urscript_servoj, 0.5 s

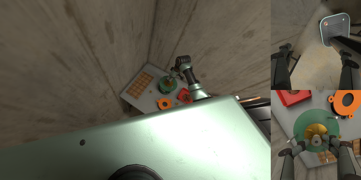R joints 9 29 86 29 -96 -117, 462 -421 177, 0 0 -100, -42 91 0, 32, tips 0 -25 145, 12 24 147, -12 24 147. L joints -58 10 116 6 -58 80, 70 275 53, 0 0 -100, -27 -96 0, 126, tips 0 75 146, 12 -74 147, -12 -74 147. Torso joints 907. Base. Camera 111 -15 867, 42 -10 -90, -23 -97 0
servoj([0.1628, 0.5147, 1.5029, 0.5093, -1.6708, -2.0371]) # right
rq_move(190) # right
set_thumb([0.000, -0.025, 0.145]) # right
set_index([0.012, 0.024, 0.147]) # right
set_middle([-0.012, 0.024, 0.147]) # right
servoj([-1.0063, 0.1766, 2.0162, 0.1101, -1.0053, 1.3893]) # left
rq_move(0) # left
set_thumb([0.000, 0.075, 0.146]) # left
set_index([0.012, -0.074, 0.147]) # left
set_middle([-0.012, -0.074, 0.147]) # left
set_torso([0.907])
set_base([0.000, 0.000, 0.0000])

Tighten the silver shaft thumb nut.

servoj([0.1672, 0.5131, 1.4997, 0.5119, -1.6749, -2.9218]) # right
set_index([0.012, 0.024, 0.146]) # right
set_thumb([0.000, 0.075, 0.145]) # left
set_base([0.000, 0.000, 0.0004])
